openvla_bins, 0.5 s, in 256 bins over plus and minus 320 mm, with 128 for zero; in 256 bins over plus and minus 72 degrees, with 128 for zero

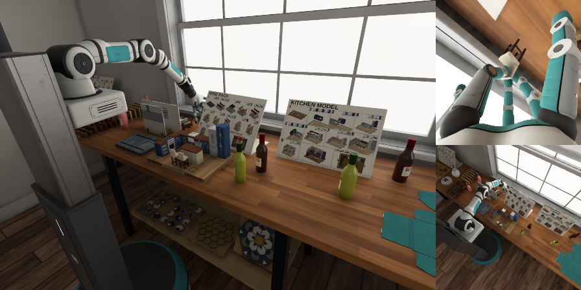R -98 -233 1617, 44 61 66, -62 -32 71, 4, tips 0 -9 147, 98 -32 140, 6 8 147, -7 9 147, -99 -32 140. Base. Camera 614, -6 -89 -45

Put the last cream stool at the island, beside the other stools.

125 86 107 128 128 128 0 128 128 128 125 129 129 128 128 128 128 128 128 130 129 129 128 128 128
